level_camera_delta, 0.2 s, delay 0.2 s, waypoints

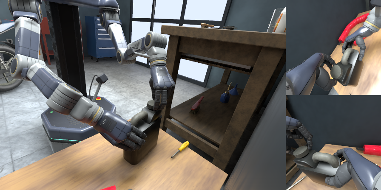R -3 325 379, 48 70 53, 75 -1 -66, 64, tips 15 8 124, 22 86 125, 5 87 125, -12 88 122, -27 83 109. L 68 253 457, 0 100 0, -27 0 96, 29, tips 7 -24 123, 25 -71 125, 6 -66 123, -10 -43 56, -22 -42 50. Camera 453, 4 43 90, 100 -8 0

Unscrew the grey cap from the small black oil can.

R500513503500501501485t503546489i498475496m499487498r501493499 L497502497501474500472t517461484i496522493m499511496r500500500l501500500
